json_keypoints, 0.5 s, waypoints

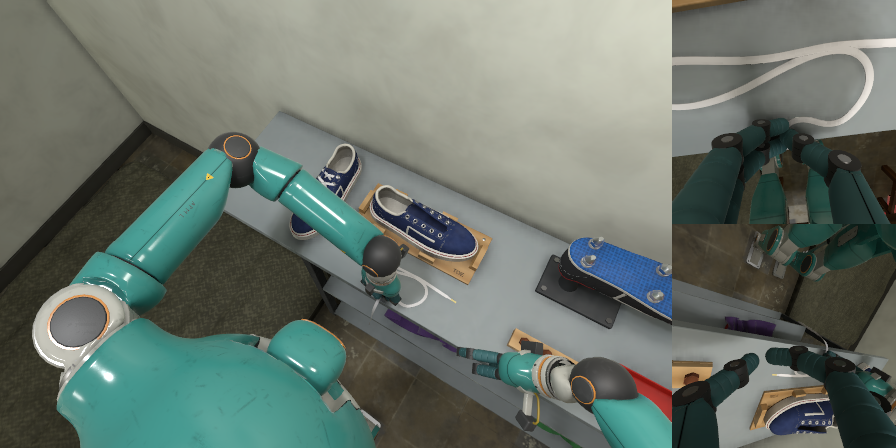R 311 -240 904, -4 47 -88, -40 80 45, 32, tips 0 -34 145, 12 -8 133, -12 38 146. L 357 -7 796, 0 -1 -100, -19 -98 1, 0, tips 0 5 144, 12 -3 146, -12 -3 145. Base. Camera 144 -131 1693, 31 31 -90, 54 -84 -10
{"right": {"points": [315.5, -297.2, 1009.7, 321.4, -261.3, 892.4, 300.8, -219.6, 915.7], "thumb": [0.0, -34.2, 145.3], "index": [11.5, -8.2, 132.9], "middle": [-11.5, 37.8, 146.4]}, "left": {"points": [356.7, -6.5, 915.5, 354.9, -17.0, 795.6, 358.7, 2.6, 795.4], "thumb": [0.0, 4.6, 144.0], "index": [11.5, -3.2, 145.5], "middle": [-11.5, -3.2, 145.4]}, "base": [0.0, 0.0, 0.000]}

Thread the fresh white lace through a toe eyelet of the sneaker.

{"right": {"points": [316.2, -296.4, 1010.0, 321.6, -261.6, 892.3, 300.8, -219.2, 915.7], "thumb": [0.0, -34.3, 145.3], "index": [11.5, -7.4, 133.3], "middle": [-11.5, 38.0, 146.7]}, "left": {"points": [357.0, -6.6, 914.5, 355.3, -17.0, 794.6, 359.1, 2.6, 794.5], "thumb": [0.0, 0.0, 142.0], "index": [11.5, -0.3, 144.4], "middle": [-11.5, -0.3, 144.3]}, "base": [-0.4, -0.4, 0.000]}
